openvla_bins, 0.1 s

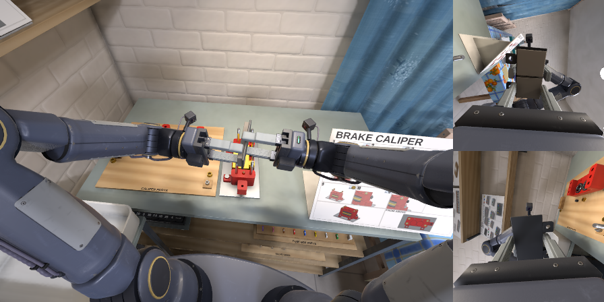R 50 -17 483, -98 -17 14, 5 43 90, 62. L 26 7 473, 98 16 -13, -5 -43 -90, 50. Base. Head 12 50. Camera 1462, 0 -64 -77

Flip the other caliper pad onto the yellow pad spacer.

128 128 128 128 128 128 39 128 128 128 128 128 128 94 128 128 128 128 128
